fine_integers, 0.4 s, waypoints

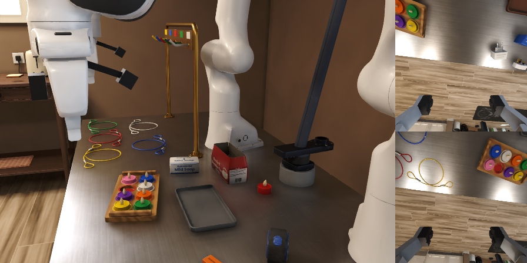R 536 -282 300, 0 0 -100, 0 100 0, 80. L 610 184 292, 0 0 -100, 0 100 0, 80. Camera 628 750 445, -37 -88 -30, -92 38 0
53631,-28187,29975,-5,-31416,0,8000,61047,18352,29180,3,31415,0,8000

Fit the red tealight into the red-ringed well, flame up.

53631,-28187,29975,-5,-31416,0,8000,60171,18089,28872,132,31414,-3,6000
